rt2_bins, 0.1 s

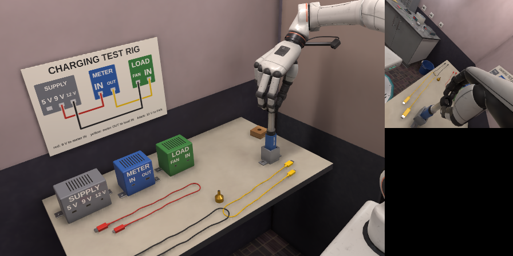R 495 -59 210, 9 15 -98, -1 99 15, 29, tips 21 41 176, 34 91 178, 9 92 178, -14 61 80, -31 59 72. Camera -73 775 689, 66 -57 -48, -68 -73 -8

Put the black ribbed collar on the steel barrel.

0 128 128 127 128 128 128 228 128 128 128 128 128 128 128 128 128 128 128 128 128 128 128
